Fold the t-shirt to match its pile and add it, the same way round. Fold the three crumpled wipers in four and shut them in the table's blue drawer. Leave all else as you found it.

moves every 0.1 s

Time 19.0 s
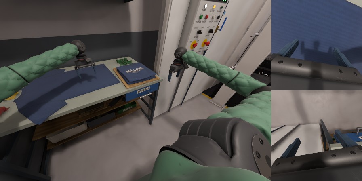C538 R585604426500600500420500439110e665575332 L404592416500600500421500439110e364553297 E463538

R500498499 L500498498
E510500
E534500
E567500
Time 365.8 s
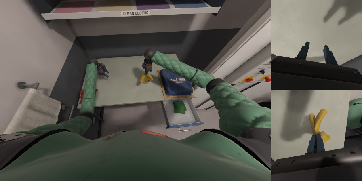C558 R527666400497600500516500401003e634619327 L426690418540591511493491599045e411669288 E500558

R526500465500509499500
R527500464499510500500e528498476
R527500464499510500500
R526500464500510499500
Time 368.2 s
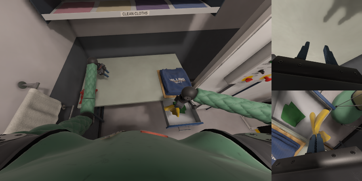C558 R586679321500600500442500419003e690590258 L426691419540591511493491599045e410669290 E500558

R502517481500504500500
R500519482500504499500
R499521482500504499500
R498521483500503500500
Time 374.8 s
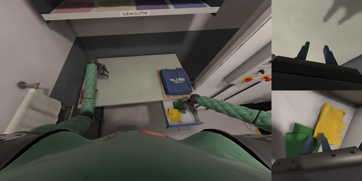C558 R619733332473595483419469450024e686601256 L425691419540591511493491599045e410669289 E500558

R501479499505504492500
R500479499504505493500
R499480497503506494500
R499479496503506494500
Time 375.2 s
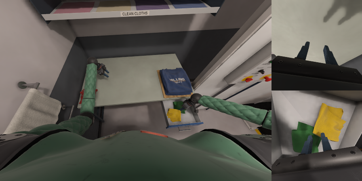C558 R620723332484598492413482455027e689594254 L425691419540591511493491599045e410669290 E500558

R499481495503507494500
R500483495503507494500
R499487496502506495500
R499491497502504497500
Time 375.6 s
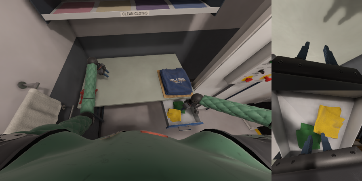C558 R620717331491600496408490462027e690590252 L425691419540591511493491599045e410669290 E500558

R499494498501503498500
hold
hold
hold
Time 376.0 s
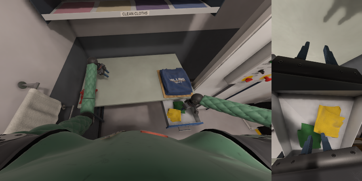C558 R619716330493600498407493465027e691589252 L425691419540591511493491599045e410669290 E500558

R500499500500496500500
R501500500501492499500
R503501501501489499500
R504502501501488499500
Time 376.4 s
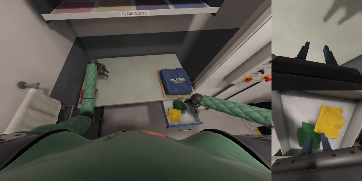C558 R620717331494600498410494456027e691590252 L425691419540591511493491599045e410669290 E500558

R505502502501487499500
R506503502501485499503
R508504503501484499500
R509505504501484499500
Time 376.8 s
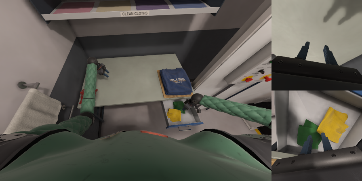C558 R623719332496600498421495438030e690590253 L425691419540591511493491599045e410669290 E500558

R510506505501483499500
R510506505501482499500
R510506505502482499500
R510506505502482500500
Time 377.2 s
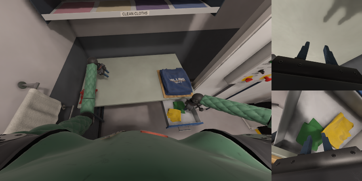C558 R628722334497600499440497420030e690591254 L425691419540591511493491599045e410669289 E500558

R511506505502482500503
R511506505502482499500
R511506505502482499500
R510506505501482500500
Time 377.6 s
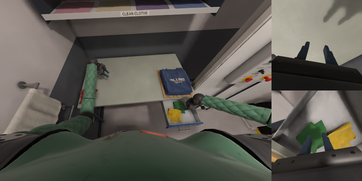C558 R632725337498600500459500409033e690591255 L425691419540591511493491599045e410669289 E500558

R510506504501482500500
R509505504502483500500
R508504504502484500500
R507503503502485500503
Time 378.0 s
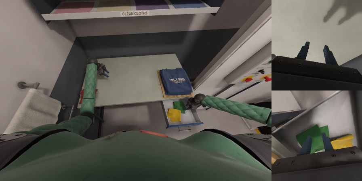C558 R637728339497600502487502401033e689591255 L425691419540591511493491599045e410669289 E500558

R506503502501487500500
R505502502501488500500
R503501501501489500500
R502500500501491500500
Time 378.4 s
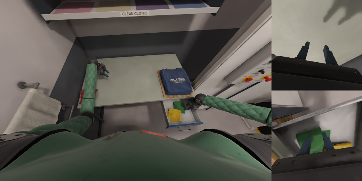C558 R639730340496600503505503400036e689591256 L425691419540591511493491599045e410669289 E500558

R500499500501495500500
hold
R499498499
hold
R500499499
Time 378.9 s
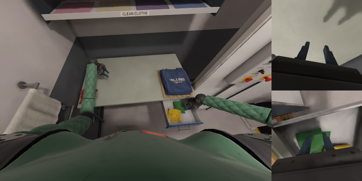C558 R639730340496600503510504401036e689591256 L425691419540591511493491599045e410669289 E500558

R499503500
R499509501
R498515501e493515510
R499519502
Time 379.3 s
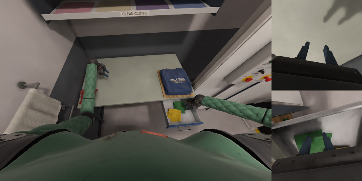C558 R639735341496600503510504401036e688594257 L425691419540591511493491599045e410669290 E500558

R499519502
R498517501
R499512500
R499508499
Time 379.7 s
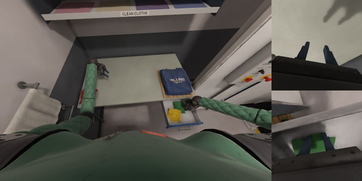C558 R639742342496600503510504401036e686599259 L425691419540591511493491599045e410669289 E500558

R500504499
R499503499
R499502499500499500494
hold
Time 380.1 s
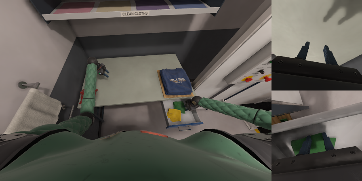C558 R639743342496600503510503401036e686600260 L426691419540591511493491599045e410669290 E500558

hold
hold
R499502499501500499494
hold
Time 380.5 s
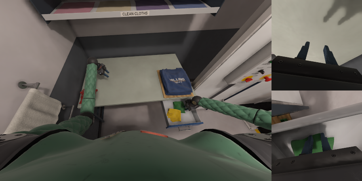C558 R639743342496600503510503401025e686600260 L426691419540591511493491599045e410669290 E500558

R499502499500500500493
hold
R499502499501500500494
hold
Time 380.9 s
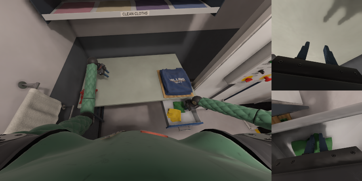C558 R639743342495600503510504401014e686600260 L426691419540591511493491599045e410669290 E500558

R500502499500500499493
R499502499500500499493
R499502499
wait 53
R499500498500501500500
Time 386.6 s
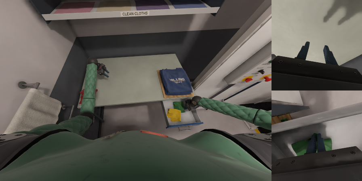C558 R639743342496600503510504401006e686600260 L426691419540591511493491599045e410669290 E500558

R499497498500502500500
R499493498500502500500
R498489497500502499495
R498487497500503499500
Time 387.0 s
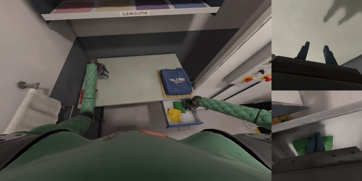C558 R639741341496600503508503400005e686599259 L425691419540591511493491599045e410669289 E500558

R497489497500504500500
R496491496499504500500
R495493495498505500500
R496495495498506500500
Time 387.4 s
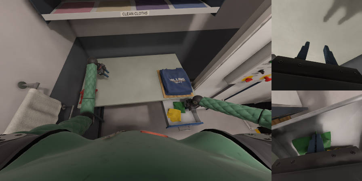C558 R638737340497600502503502400002e687597258 L425691419540591511493491599045e410669290 E500558

R496496496498506500500
R497497497
hold
hold
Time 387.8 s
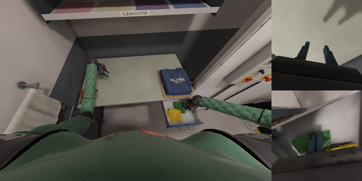C558 R637737339497600500496500400002e687597258 L425691419540591511493491599045e410669289 E500558

hold
R498499498500502500500
R497500496500505500500
R495502494500507500500
R494503493500507500500
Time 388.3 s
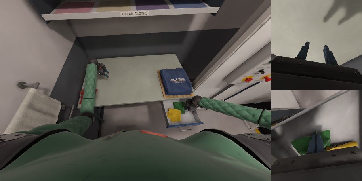C558 R636737338496600500490500400002e687597257 L425691419540591511493491599045e410669289 E500558

R494503493500507500500
R495503494500506500500
R497504496500505500500
R499505497500504500500
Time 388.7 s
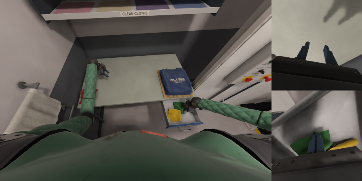C558 R634739336496600501482500402002e687599257 L425691419540591511493491599045e410669290 E500558

R499504497500503500500
R499503497500502500510
R499501497500501500508
R499500495500500500518
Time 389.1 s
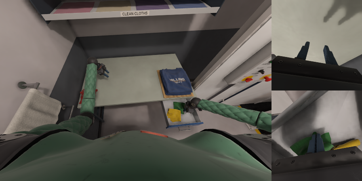C558 R634741335496600501479500402008e686600256 L425691419540591511493491599045e410669289 E500558

R498498493
R498497493500500500520
R498497493
R498497494
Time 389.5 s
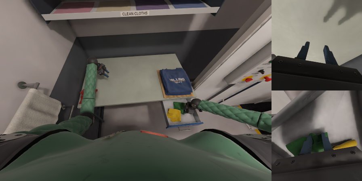C558 R634741333496600500479500402030e687599255 L425691419540591511493491599045e410669289 E500558

R498494495
R498489496501499499500
R499483497
R499480497500498500500
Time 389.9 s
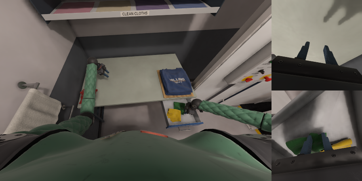C558 R633737331497600501480501402030e688596254 L425691419540591511493491599045e410669289 E500558

R498478497
R497478496500498500503
R494480495500496500500
R491481494500495500504
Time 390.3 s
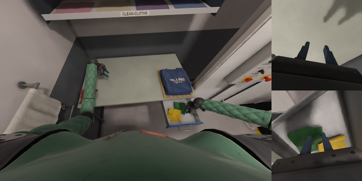C558 R632729330497600501483500401030e690590253 L425691419540591511493491599045e410669290 E500558

R486481492500494500500
R483481490500493500505
R480483489500493500500
R482485490500494500500
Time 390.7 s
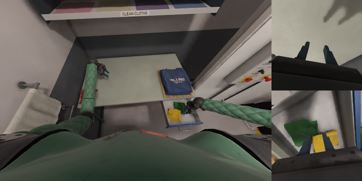C558 R627722327497600501492500400035e692586252 L425691419540591511493491599045e410669290 E500558

R485488492500494500500
R490492494500495500500
R494496497
R497497498
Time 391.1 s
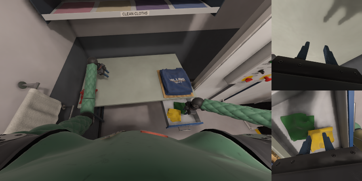C558 R622719324497600500499500400035e692585252 L426691419540591511493491599045e410669290 E500558

hold
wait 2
R498499500500499500500 B500500499
R497499502 B500500497
R495499504500499500500 B500500495
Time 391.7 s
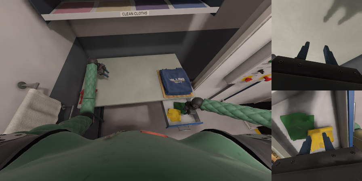C558 R621719324496600500500500400035e692586252 L425691419540591511493491599045e410669290 E500558

R494498505500499500500 B500500494
R492498507500498500500 B500500492
R491498508500498500500 B500500490
R489499510500497500500 B500500487
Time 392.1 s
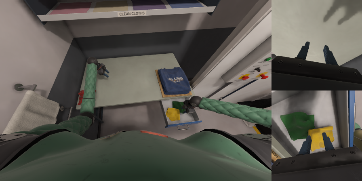C558 R618718328496600500503500400035e691588254 L426691419540591511493491599045e410669290 E500558

R488499511500497499500 B500500486
R487499513500497499500 B500500484
R484498514500496500500 B500500483
R484498514500496500500 B500500482
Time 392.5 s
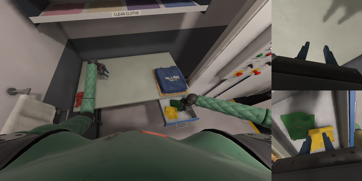C558 R613719333497600499508500400035e688594257 L426691419540591511493491599045e410669290 E500558

R482498515501496500500 B500500480
R480499516500496500500 B500500478
R479499516500495500500 B500500478
R478498517500495500500 B500500477
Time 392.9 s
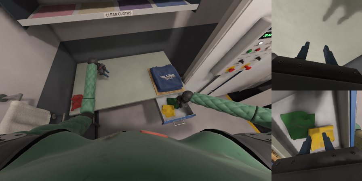C558 R605719340496600499514500401035e685601262 L426691419540591511493491599045e410669289 E500558

R478498517501495500500 B500500476
R477499517500495500500 B500500475
R476499517500495500500 B500500475
R475498516500495500500e485517522 B500500475
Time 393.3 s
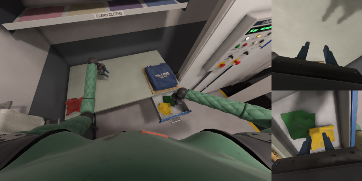C558 R596719347496600499521500402035e680608269 L426691419540591511493491599045e410669289 E500558

R475498516501494500500 B500500475
R474498516501494500500 B500500474
R475499515500495499500 B500500474
R474498514500495499500 B500500475
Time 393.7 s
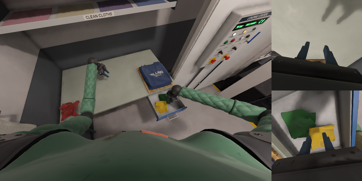C558 R586719354497600499529500404035e674614276 L426691419540591511493491599045e410669289 E500558

R475498514500495500500 B500500476
R476498513500495500500 B500500477
R476499512500495500500 B500500477
R476499511501495500500 B500500478
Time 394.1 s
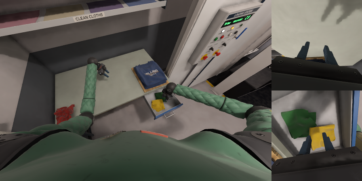C558 R577719359497600498535500406035e668620282 L426691418540591511493491599045e411669290 E500558

R478498509501496500500 B500500480
R478498508500496500500 B500500481
R481499508500496500500 B500500482
R482499507500497500500 B500500483
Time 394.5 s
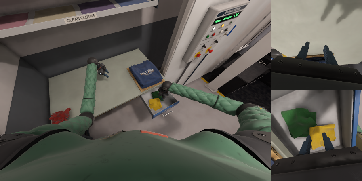C558 R567719364497600499542500409035e662624288 L426691418540591511493491599045e411669289 E500558

R484498506500497500500 B500500485
R485498505500497500500 B500500487
R486498504 B500500488
R490498503500498500500 B500500491
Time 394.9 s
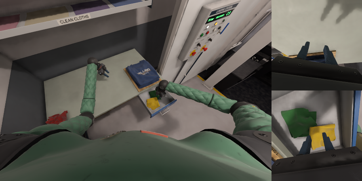C558 R561719366497600498545500411035e658627292 L426691418540591511493491599045e411669289 E500558

R492498502 B500500493
R493499502 B500500495
R495499501 B500500496
hold
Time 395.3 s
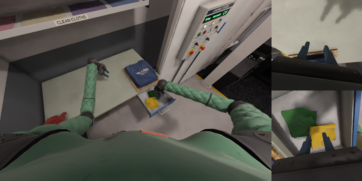C558 R559719367497600498546500411035e656628294 L426691418540591511493491599045e411669289 E500558

hold
hold
R498499498 L501499497500499500500
R496500497500501500503 L502499495500498501500
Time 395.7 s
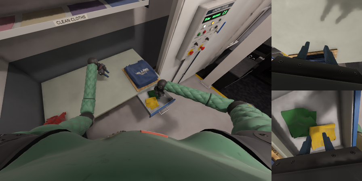C558 R558719367497600498546500411035e656628293 L427691418539591511492491599045e411669288 E500558

R494501495500502500500 L505499491499497501500
R492502494500502500500 L508498488499497501500
R490504492500502500500 L511499484499497502500
R488505491500503501504 L513500481499496502500
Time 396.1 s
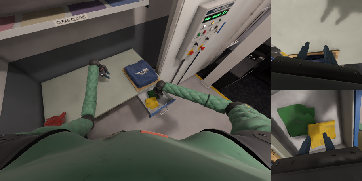C558 R555720365496600498543500410039e655630293 L430691413536592512488492599045e413671284 E500558

R486506489500503501500 L515499478499496502500
R485506488500503500500 L517499476499496502500
R484506488500503500500 L519500474499496502500e515509483
R484507488500503500500 L521500472498495501500
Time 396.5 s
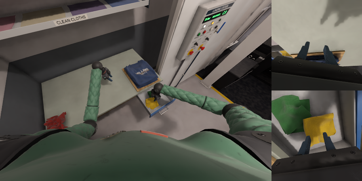C558 R549723360495600498539500408039e652633292 L438691403533594513482493598045e417675276 E500558

R483508487500503501500 L523500469498495501500
R483507487500503501503 L522500468498495502500
R484506488500503500500 L523500468499495502500
R485506489500503500500 L523499468498495502500e517507478
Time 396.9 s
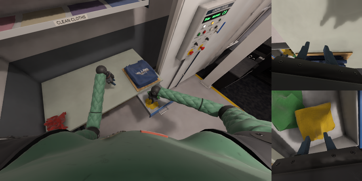C558 R543727356495600498535500406042e649638291 L448691390529595513474495596045e423679265 E500558

R485506489500503500500 L524500466498495502500e519507478
R487506490500502500500 L524500467498496502500e518506478
R489505492500502500500 L524500468498496502500
R491503493500502501500 L523500469498495502500
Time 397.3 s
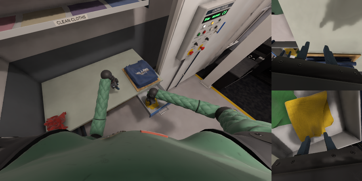C558 R538730353494600498532500405042e645641291 L457691379526596512469496595045e430682254 E500558

R493501495500502501500 L522500469498495502500
R495500497500502500500 L521500470498496501500
R497500498 L520500472498496501500e517502482
L518500475498496501500e518502484
